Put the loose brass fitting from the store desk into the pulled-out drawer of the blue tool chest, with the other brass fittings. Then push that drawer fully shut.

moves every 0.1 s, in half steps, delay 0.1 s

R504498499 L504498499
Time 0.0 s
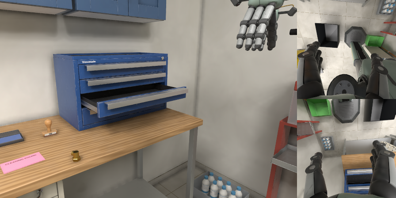C514 R611498456500600501425500434126t500425645i523574647m500574647r477574647e682421487 L578496394500600500576500565126t500576645i523426647m500426647r477426647e578428313

L494504499501500502500t500496500i500504500m500504500r500504500e487504502
L480512499504498502500t500493500i500508500m500508500r500508500e451518510
R502500499 L472516502504498502500t500490500i500510500m500510500r500510500e396538529
L467516501504498502500t500489500i500510500m500510500r500510500e377554540
L464516501506496501500t500491500i500510500m500510500r500510500e417548524
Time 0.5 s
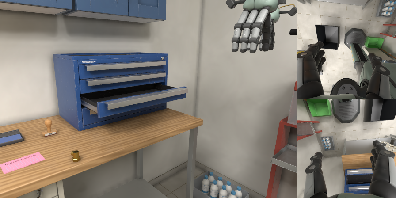C514 R612498456500600501425500434126t500425645i523574647m500574647r477574647e682421487 L573499394499600502575500566114t500567645i523436647m500436647r477436647e566433316

L467516499506496501500t500493500i500510500m500510500r500510500e467530501
L454522498506496505500t500494500i500511500m500511500r500511500e490522485
L434536500510496508500t500494500i500511500m500511500r500511500e489530478
L416546503511494509500t500493500i500511500m500511500r500511500e487536475
L406550502512492511500t500492499i500511500m500511500r500511500e490538472
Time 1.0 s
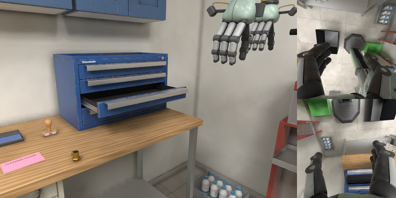C514 R612498456500600501425500434126t500425645i523574647m500574647r477574647e682421487 L558507395496599509573497568087t500557646i523452647m500452647r477452647e554443315

L403550502514492510500t500491499i500511500m500511500r500511500e499534471
L406548502514494510500t500491500i500512500m500512500r500512500e506526471
L411548502514494510500t500490500i500505500m500505500r500505500e512514479
L413546502514492510500t500490500i500505500m500505500r500505500e515504482
L409546503514490510500t500490500e509502489
